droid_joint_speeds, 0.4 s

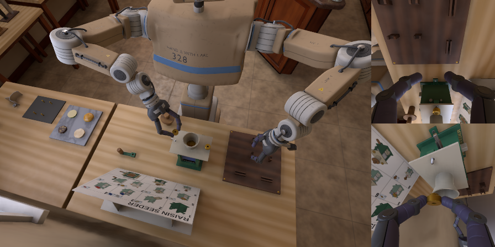R joints 109 27 -104 121 -43 -12 33, 396 -21 217, 31 56 -77, -87 49 0, 20, tips 0 -17 145, 0 19 146. L joints 121 48 -123 103 -65 25 -35, 395 309 177, 0 -23 -97, 100 1 -1, 36, tips 0 26 146, 0 -26 147. Torso joints 575. Base. Camera 709 132 913, -45 -15 -88, -23 97 -4

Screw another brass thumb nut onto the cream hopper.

[0.00, 0.00, 0.00, -0.01, 0.00, 0.00, -0.01, 0.96, 0.000, 0.000, 0.000, 0.000, 0.000, 0.000, 0.00, -0.01, 0.00, -0.01, 0.00, 0.00, 0.00, 0.71, 0.000, 0.000, 0.000, 0.000, 0.000, 0.000, 0.000, 0.004, 0.000, -0.044]
